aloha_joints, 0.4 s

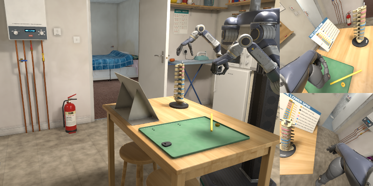R joints 101 60 -56 117 72 -95 0, 351 -421 1122, 0 0 -100, 100 0 0, 96, tips 15 -12 123, 21 106 124, 4 106 125, -13 107 122, -28 104 102. L joints 105 33 -84 142 57 -96 7, 307 207 1051, -4 -16 -99, -96 28 0, 0, tips 18 -40 106, 19 -52 108, 6 -43 69, -10 -41 61, -21 -40 55. Torso joints 666. Base. Camera 822 1497 1275, -5 -97 -25, -100 5 1
[1.841, 0.583, -1.472, 2.485, 0.998, -1.680, 0.123, 0.00, 0.018, -0.040, 0.106, 0.019, -0.052, 0.108, 0.006, -0.043, 0.069, -0.010, -0.041, 0.061, -0.021, -0.040, 0.055, 1.757, 1.045, -0.971, 2.043, 1.264, -1.651, 0.003, 1.00, 0.015, -0.012, 0.123, 0.021, 0.106, 0.124, 0.004, 0.106, 0.125, -0.013, 0.107, 0.122, -0.028, 0.104, 0.102, 0.666, 0.000, 0.000, 0.000]

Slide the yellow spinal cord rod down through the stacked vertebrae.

[1.859, -0.014, -1.289, 2.440, 0.627, -1.987, -0.415, 0.13, 0.018, -0.027, 0.108, 0.017, -0.066, 0.108, 0.006, -0.043, 0.071, -0.010, -0.040, 0.066, -0.021, -0.040, 0.058, 1.754, 1.050, -0.967, 2.042, 1.268, -1.653, 0.006, 1.00, 0.015, -0.012, 0.123, 0.021, 0.106, 0.124, 0.004, 0.106, 0.125, -0.013, 0.107, 0.122, -0.028, 0.104, 0.102, 0.665, 0.000, 0.000, 0.000]
